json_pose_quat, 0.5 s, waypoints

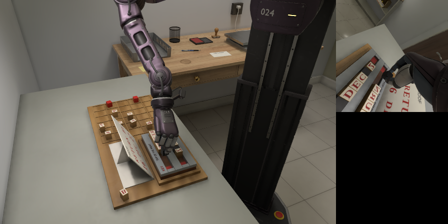R 409 -175 89, 17 -13 -98, 58 82 -1, 4, tips 12 27 104, 13 50 105, 6 38 53, -8 35 47, -18 35 42. Base. Camera 874 130 591, -70 -44 -56, -54 84 0
{"arm": {"position": [0.409, -0.175, 0.089], "rotation": [0.100, 0.302, 0.948, -0.035], "gripper": 0.004, "thumb": [0.012, 0.027, 0.104], "index": [0.013, 0.050, 0.105], "middle": [0.006, 0.038, 0.053], "ring": [-0.008, 0.035, 0.047], "little": [-0.018, 0.035, 0.042]}, "base": [0.000, 0.000, 0.000]}

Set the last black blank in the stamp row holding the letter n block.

{"arm": {"position": [0.410, -0.174, 0.079], "rotation": [0.100, 0.305, 0.946, -0.033], "gripper": 0.000, "thumb": [0.016, 0.043, 0.099], "index": [0.016, 0.034, 0.099], "middle": [0.006, 0.037, 0.053]}}
